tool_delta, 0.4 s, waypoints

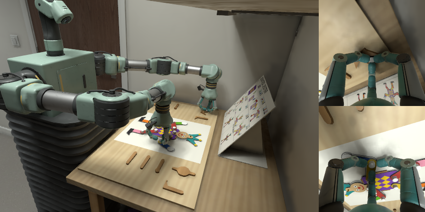R 26 519 723, 0 100 0, -40 0 92, 25, tips 0 -20 132, 18 10 132, -18 11 132. L 307 531 1054, 0 100 0, 47 0 88, 10, tips 0 13 132, 12 -7 132, -11 -6 132. Base. Camera 547, 2 44 90, 100 -4 0

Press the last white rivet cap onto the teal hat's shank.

R538481460500500500501t500499500i500500500m500500500 L500501492500500499490t500498499i496502498m504502498 B500500500
